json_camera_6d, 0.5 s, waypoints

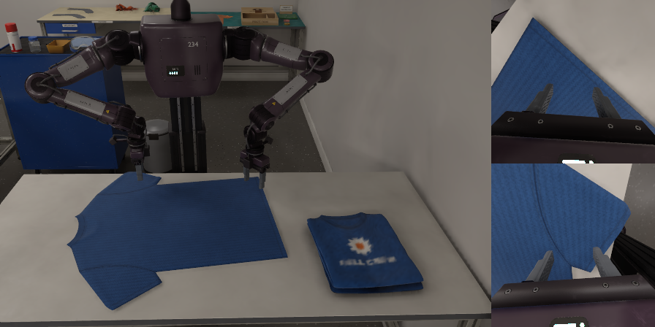R -416 35 1719, -2 87 50, -17 -50 85, 68. L 33 69 1662, -1 87 50, 72 36 -60, 68. Base. Camera 1753, 1 -87 -50
{"right": {"position": [-0.416, 0.035, 1.719], "rotation": [-0.986, 0.070, -0.153, -0.167, -0.495, 0.853], "gripper": 0.068}, "left": {"position": [0.033, 0.069, 1.662], "rotation": [0.698, -0.353, 0.623, 0.716, 0.357, -0.600], "gripper": 0.068}, "base": [0.000, 0.000, 0.000]}

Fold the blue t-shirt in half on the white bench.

{"right": {"position": [-0.421, 0.033, 1.750], "rotation": [-0.986, 0.070, -0.153, -0.168, -0.493, 0.854], "gripper": 0.057}, "left": {"position": [0.036, 0.054, 1.722], "rotation": [0.917, -0.193, 0.348, 0.398, 0.465, -0.791], "gripper": 0.056}, "base": [0.000, 0.000, 0.000]}
